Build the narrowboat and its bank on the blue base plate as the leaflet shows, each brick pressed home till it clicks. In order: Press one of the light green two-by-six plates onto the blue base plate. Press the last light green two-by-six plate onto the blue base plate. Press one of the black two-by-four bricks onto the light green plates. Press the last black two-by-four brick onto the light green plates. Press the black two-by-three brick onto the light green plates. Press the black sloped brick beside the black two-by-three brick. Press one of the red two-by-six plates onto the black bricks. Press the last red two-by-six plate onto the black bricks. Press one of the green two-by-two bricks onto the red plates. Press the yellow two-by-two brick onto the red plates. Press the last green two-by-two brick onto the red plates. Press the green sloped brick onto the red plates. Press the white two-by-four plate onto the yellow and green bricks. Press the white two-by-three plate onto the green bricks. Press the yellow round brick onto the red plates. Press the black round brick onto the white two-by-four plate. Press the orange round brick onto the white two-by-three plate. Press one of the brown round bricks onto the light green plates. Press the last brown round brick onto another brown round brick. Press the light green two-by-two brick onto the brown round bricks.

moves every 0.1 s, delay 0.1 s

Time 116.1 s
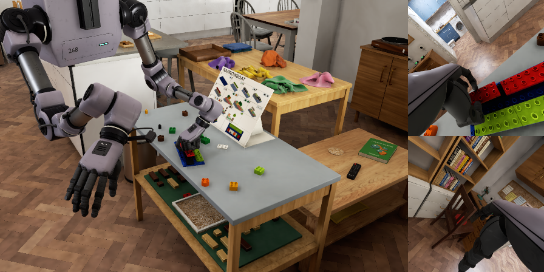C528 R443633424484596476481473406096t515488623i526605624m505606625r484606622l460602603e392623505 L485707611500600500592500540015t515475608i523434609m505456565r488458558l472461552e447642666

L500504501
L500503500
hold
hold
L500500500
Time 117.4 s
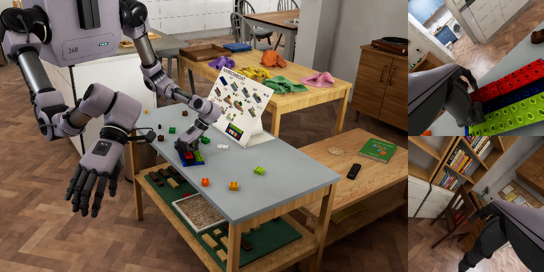C528 R443633424484596476481473406096t515488623i526605624m505606625r484606622l460602603e392623505 L484710612500600500592500538015t515475608i523434609m505456565r488458558l472461552e446643665

L500502502
L500504501
hold
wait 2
Lt501498500i500503500
L500501500t499500500i500501500
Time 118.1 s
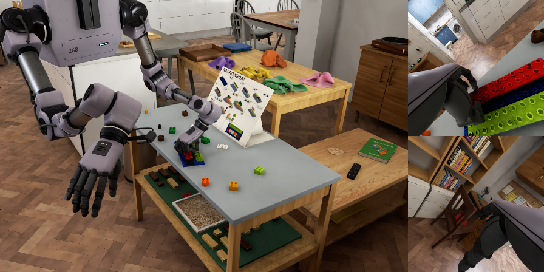C528 R443633424484596476481473406096t515488623i526605624m505606625r484606622l460602603e392623506 L484710612500600500592500538015t515475608i523434609m505456565r488458558l472461552e446643665

Lt500501500i500499500
L500500500
L500496500t500502500i500498500
L500492500t500502500i500497500m500500501r500500501l500500501
L500490501m500501505r500501504l500501504
L500491500i500498501m500500506r500502506l500502505
L500495500m500500506r500501505l500501504
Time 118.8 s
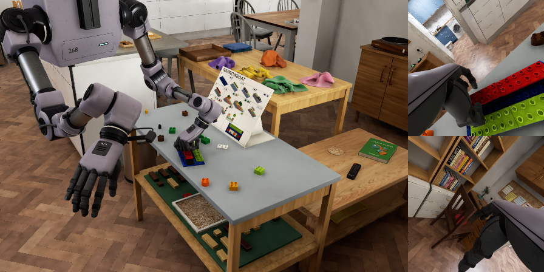C528 R443633424484596476481473406096t515488623i526605624m505606625r484606622l460602603e392623505 L484707612500600500592500538019t515477608i523431609m505457568r488459560l473461555e447642667

Lm500500505r500501504l500501503
Ll500500502
Lr500500502l500500502
Lt500498501i500502500r500500501
L500501500t500495501i499505500
L500502500t500492500i499508500
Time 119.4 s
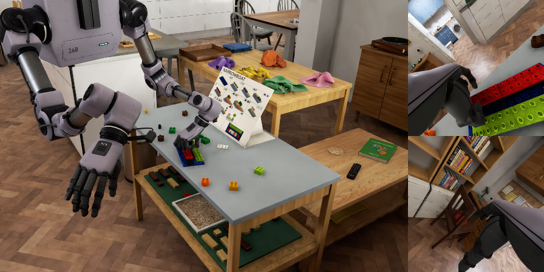C528 R443633424484596476481473406096t515488623i526605624m505606625r484606622l460602603e392623505 L484706612500600500592500538018t515476608i523431610m505457574r489460566l473462559e447642667

L500503499t500490500i499505500
L500503499i499505500
L500503500t500501500i500501500
L500503500t501502498i500506497m500500499r500500499l500500499
L499503500t500504500i500502500m500500501r500500501l500501500
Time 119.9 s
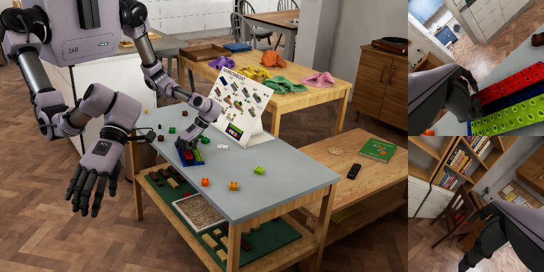C528 R443633424484596476481473406096t515488623i526605624m505606625r484606622l460602603e392623505 L484708612500600500592500538005t515468609i522439610m505457574r489460566l473462559e447642666

L499504500t500499500i500502500m500500501r500500501l500500501
L500509500t500498500r500500501l500500501
L501514500t501491497i500507497m500500497r500500497l500499498
L499518501t501487496i499510496
L499522502t501485495i499512495m500500497r500500497l500500497
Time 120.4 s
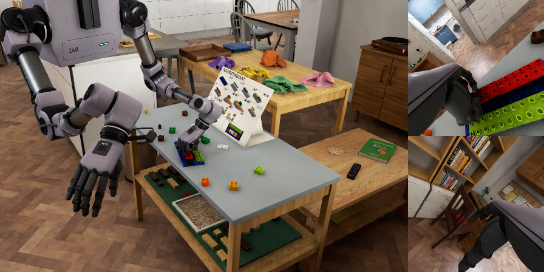C528 R443633424484596476481473406096t515488623i526605624m505606625r484606622l460602603e392623506 L484710612500600500592500538000t517465604i522445605m505456573r489460565l473462559e446643664

L498522502i499508498m500500497r500500497l500500498
L496522502t500492501i499506500m500500497r500500497l500500498
L495522502t500494503m500500497r500500497l500500498
L497501499500500500500m500500497r500500497l500500498
Lm500500497l500500498
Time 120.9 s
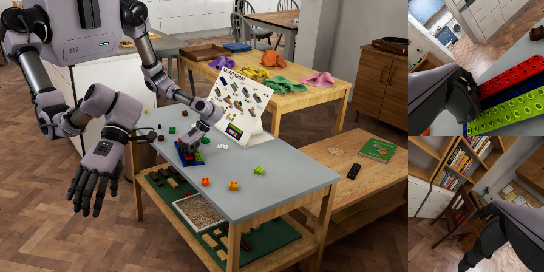C528 R444633424484596476481473406096t515488623i526605624m505606625r484606622l460602603e392623506 L485712612499600500592501538000t517460601i521448603m505456568r489460560l473462555e447643664

Lt500492499m500500497r500499497l500499498
Lt500493500i499507498m500500497l500499498
Lt500497501i500504499m500499498r500499499
L498504499t499500502i500502501m500499500r500499501
L498503500t499502503i500500502m500500503r500500502l500500501
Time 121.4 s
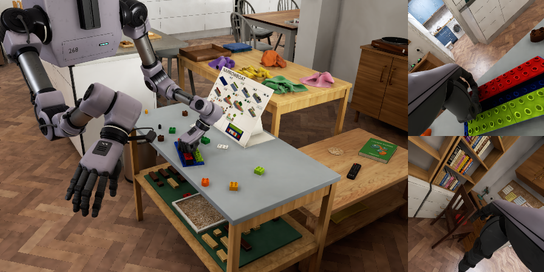C528 R443633424484596476481473406096t515488623i526605624m505606625r484606622l460602603e392623505 L485711612500600500592500538000t517459604i521449606m505456564r488459557l473461552e447643664

Lm500501504r500500503l500500502
L499502500t499501502i500497501l500500503
L499501500t499500502i500498500m500500502r500500502
L499500500t499499501i500499499
L499497500i500501499m500500499r500500499l500500499
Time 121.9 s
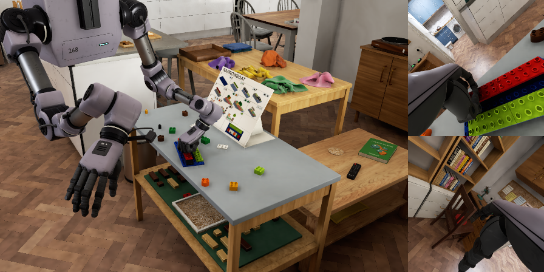C528 R443633424484596476481473406096t515488623i526605624m505606625r484606622l460602603e392623505 L485710612500600500592500538000t517459605i521447607m505456568r488459561l473461555e447643664

L499491500t500499500m500500498r500500498l500500498
L500486500t499505503i500496503m500500503r500501503l500501502
L501485500t499506503i500495503m500500506r500501506l500501505
R500501500 L500488500m500500506
Lm500500504r500500503
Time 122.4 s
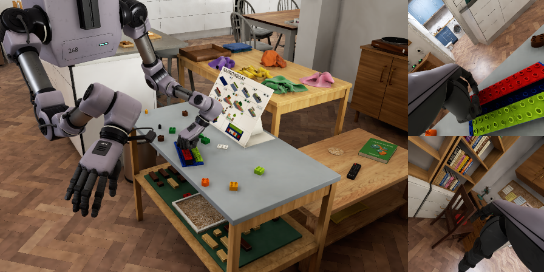C528 R443633424484596476481473406096t515488623i526605624m505606625r484606622l460602603e392623505 L485704612500600500592500538000t515463608i522443609m505457572r489460564l473462558e448641668

Li500499500
hold
R500500500 L500500500t500501501i500498502
Lt500508508i501489511m500499511
L500500500t500522515i502471517m500487534
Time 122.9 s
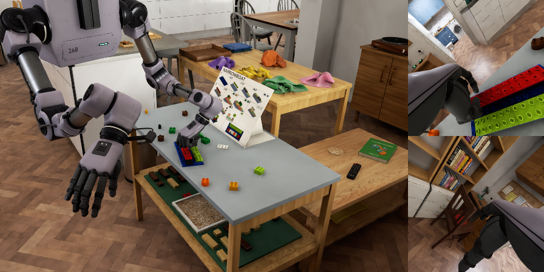C528 R443633424484596476481473406096t515488623i526605624m505606625r484606622l460602603e392623506 L484704612500600500592501538005t515467611i522438614m505457578r489460566l473462559e449641668

Lt500535514i503461512m500456547
Lt501533507i503468502m500443536
Lt501524499m500453514
Lt500513497i501494498m500476501
hold
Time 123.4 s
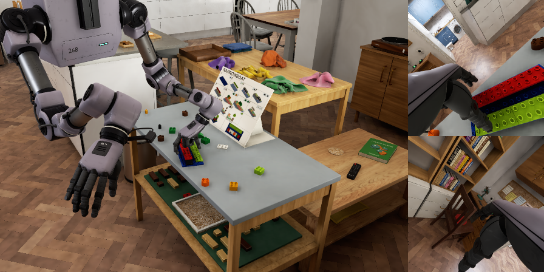C528 R443633424484596476481473406096t515488623i526605624m505606625r484606622l460602603e392623505 L484704612500600500592501538096t515510624i525399626m505396626r489460566l473462559e449641668

hold
L501494503500499500500t500494501i500502500m500504500
L504489508500498499500t500490501i499506500m500508500
L511488521501495499500t500488501i499508500m500511500
L517489533500491500500t500489500i499507499m500511500
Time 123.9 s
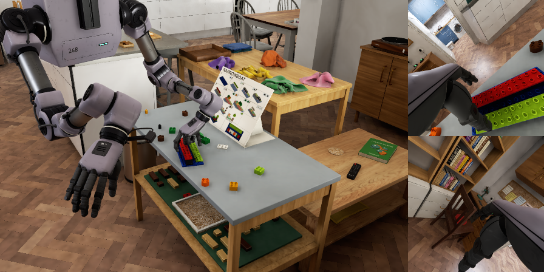C528 R443633424484596476481473406096t515488623i526605624m505606625r484606622l460602603e392623505 L486700616500600500591499542084t515502624i525404626m505402625r489460566l473462559e452636676

L522492544500489500500t500489500i499508499m500511500
L524495550500488501500t500494500i499509500m500511500
L524498551499487501500t500494500i500505500m500505500
L524501548499487500500t500495500i500505500m500505500
L521505542500489499500t500499500i500500499m500501500
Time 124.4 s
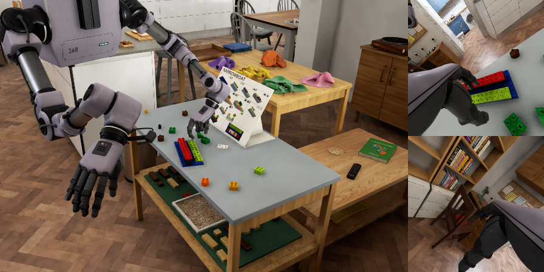C528 R443633424484596476481473406096t515488623i526605624m505606625r484606622l460602603e392623505 L499698642500600500579500561060t515490624i524415625m505415625r489460566l473462559e469606698

L517508533500492500500t500492500i500504500m500505499r500500499
L510510520500495500500t500499500i500502500m500501500r500501500
L504510509500497500500t500495500i500504500m500503500r500501500
L501507503t500502500i500501500m500500501r500500501
hold
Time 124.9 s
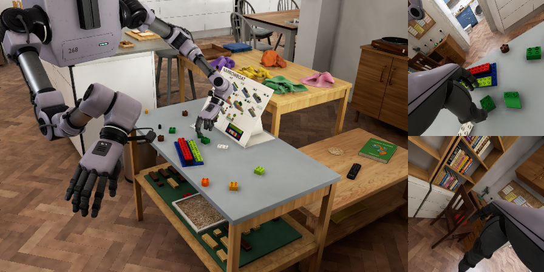C528 R443633424484596476481473406096t515488623i526605624m505606625r484606622l460602603e392623505 L504702652500600500573501569052t515486624i524419625m505419625r489460566l473462559e471604699

Lm500499500
hold
L499501500t500498500i500502500m500502500
L500508500t500495500i499505500m500506500
L501517500t500491500i499508500m500509500
L500521499t500489500i499510500m500511500
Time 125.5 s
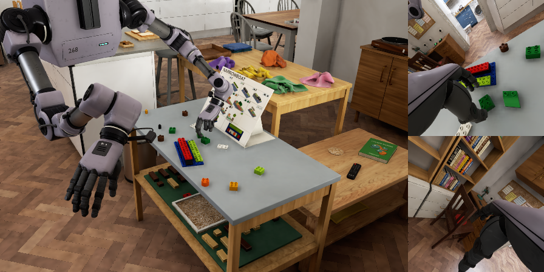C528 R443633424484596476481473406096t515488623i526605624m505606625r484606622l460602603e392623506 L504705652500600500573500568047t515485624i523422625m505422626r489460566l473462559e468610697

L500520499t500489500i499511500m500511500
L500515500t500490500i499511500m500511500
L500508500t500491500m500506500
L500504500t500494498i500502499m500503498r500500499
Lt502482495i499507498m500508496r500500497l500500498
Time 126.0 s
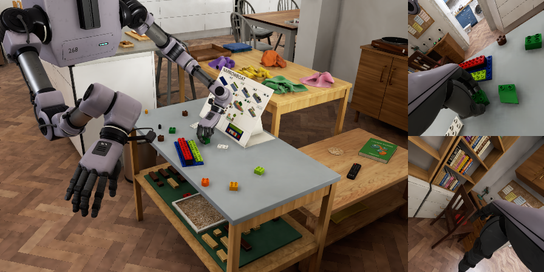C528 R443633424484596476481473406096t515488623i526605624m505606625r484606622l460602603e392623506 L504712652499600500573501568028t515476625i522433626m505433627r489460566l473462559e465617692

Lt503472490i499513496m500514494
Lt503469488i499515495m500515493r500500497l500500498
Lt503469488i499516495m500517493r500500497l500500498
Lr500500497l500500498
Lm500516494r500500497l500500498
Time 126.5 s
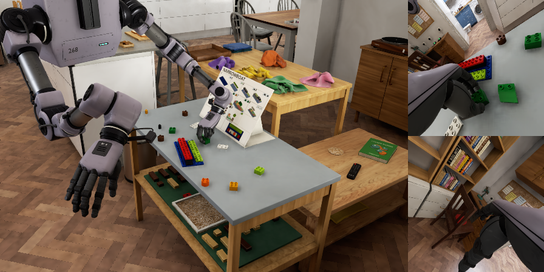C528 R443633424484596476481473406096t515488623i526605624m505606625r484606622l460602603e392623506 L504712652500600500573500568026t515474624i522433625m505434625r489460561l473462556e465617692

Lr500499497l500500498
hold
Lr500499498l500499498
hold
Lr500499498l500499498
L499500500
L498494500
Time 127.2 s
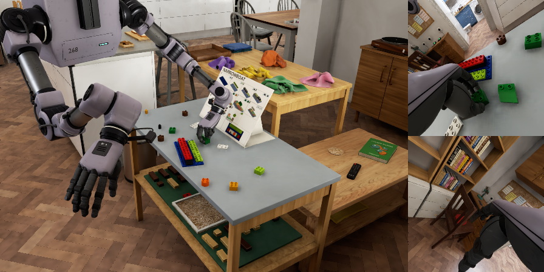C528 R443633424484596476481473406096t515488623i526605624m505606625r484606622l460602603e392623506 L504712652500600500573500568026t515474624i522433625m505434625r488458557l472461552e465617692

L496487498500502499500r500499499l500499499
L486479491500509499500
L472475483500517500500
L460476477500523501500
L455481474500525501500
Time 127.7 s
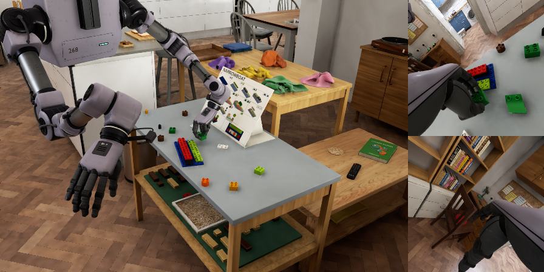C528 R443633424484596476481473406096t515488623i526605624m505606625r484606622l460602603e392623505 L495703647501600500584499554026t514474624i522433625m505433625r488457555l472460551e465610699

L458491476500523501500
L466499480500520500500
L480505487500512500500
L492508495
L499507499500501500500
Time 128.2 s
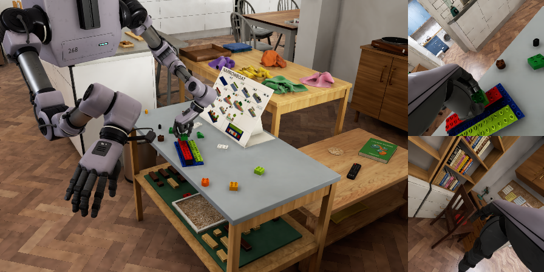C528 R443633424484596475481473406096t515488623i526605624m505606625r484606622l460602603e392623505 L478701636501600500597499523026t514474624i522433625m505433625r488457555l472460551e452623693

L500504500
Lt505469488
L500501500
hold
hold
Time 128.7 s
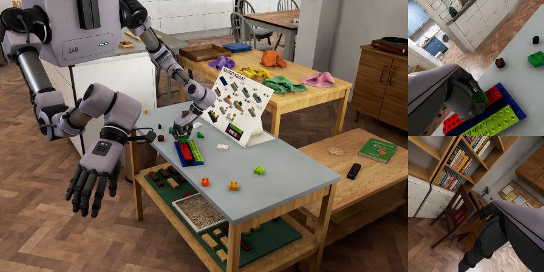C528 R443633424484596476481473406096t515488623i526605624m505606625r484606622l460602603e392623506 L478702636501600500597500523026t515474624i522433625m505433625r488457555l472460551e451625692

hold
L500501500500502501500
L499502499500503501500
L499503498501502500500
L499503499
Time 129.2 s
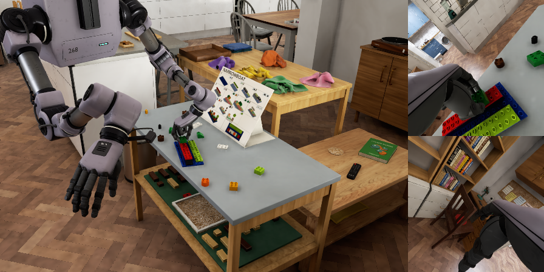C528 R443633424484596476481473406096t515488623i526605624m505606625r484606622l460602603e392623506 L478703636500600500598500520026t516474624i522433625m505433625r488457555l472460551e450627690

L500503500
L500503501
L500506501
L500509501
L501510501500500500500
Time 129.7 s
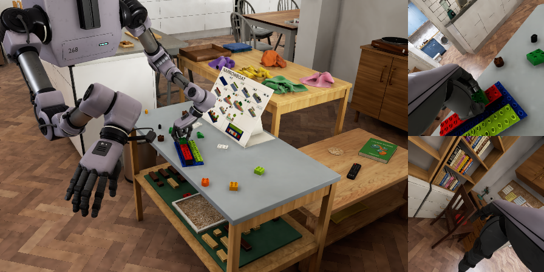C528 R443633424484596476481473406096t515488623i526605624m505606625r484606622l460602603e392623506 L477705636500600500598500520025t516474624i522433625m505434625r488457555l472460551e448628688

L501512501t503469489
hold
L500511501
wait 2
L500508501t501484496i499509498m500509498
L500505501t500499500i500501500m500501500
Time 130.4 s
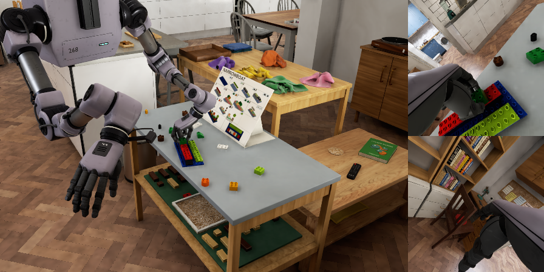C528 R443633424484596476481473406096t515488623i526605624m505606625r484606622l460602603e392623506 L478705636499600500598501519026t516474624i522433625m505433625r488457555l472460551e448629688

L500502501t500501500i500499500m500499500
L500500500
L500498500i500499500
L500497500t500500499i500499500m500499500
L500491500t500504500i500495500m500495500r500500501
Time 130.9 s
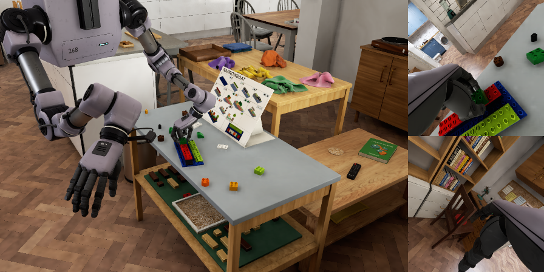C528 R443633424484596476481473406096t515488623i526605624m505606625r484606622l460602603e392623505 L477705636500600500598500520030t515476624i523430625m505431625r488457555l472460551e449628689

L501484498500499500500t500509500i501492500m500490500r500502505l500501504
L508479489500495500500t500511500i501490500m500489500r500503506l501503505
L517478476500489500500t500509500i501492500m500492500r500502507l501502506
L526485463499483500500r500501505l500501504
L531494454499479500500r500500504l500500503
